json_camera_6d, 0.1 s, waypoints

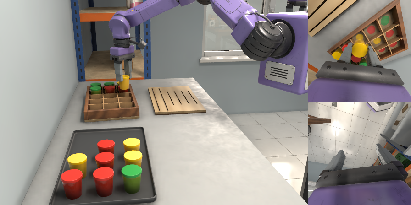R 710 -414 1468, 1 94 35, -84 19 -50, 94. L -122 -103 1168, 2 94 34, -57 29 -77, 44. Base. Camera 425, -1 -94 -35
{"right": {"position": [0.710, -0.414, 1.468], "rotation": [0.535, 0.288, -0.794, -0.845, 0.190, -0.500], "gripper": 0.094}, "left": {"position": [-0.122, -0.103, 1.168], "rotation": [0.821, 0.183, -0.540, -0.570, 0.289, -0.769], "gripper": 0.044}, "base": [0.000, 0.000, 0.000]}

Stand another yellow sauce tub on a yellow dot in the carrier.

{"right": {"position": [0.711, -0.414, 1.468], "rotation": [0.535, 0.288, -0.794, -0.845, 0.191, -0.500], "gripper": 0.094}, "left": {"position": [-0.120, -0.073, 1.178], "rotation": [0.821, 0.191, -0.538, -0.571, 0.286, -0.770], "gripper": 0.042}, "base": [0.000, 0.000, 0.000]}
